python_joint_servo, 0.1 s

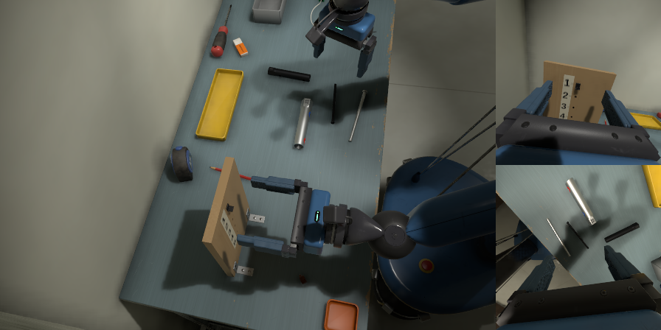R joints -26 11 100 0 -110 135, 458 -34 161, 2 1 -100, 94 -34 1, 94. L joints 28 -13 94 108 -26 70, 536 356 208, 100 6 0, 6 -100 0, 94. Torso joints 808. Base. Camera 403 570 836, 23 -41 -88, -95 -28 -12
right.servo_j([-0.448, 0.194, 1.750, 0.000, -1.926, 2.365])
right.gripper.move(0.094)
left.servo_j([0.493, -0.221, 1.644, 1.890, -0.453, 1.215])
left.gripper.move(0.094)
torso.move(0.808)
base.move(0.000, 0.000, 0.000)

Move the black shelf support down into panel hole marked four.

right.servo_j([-0.448, 0.194, 1.749, 0.000, -1.925, 2.365])
left.servo_j([0.477, -0.191, 1.615, 1.898, -0.437, 1.213])
left.gripper.move(0.056)
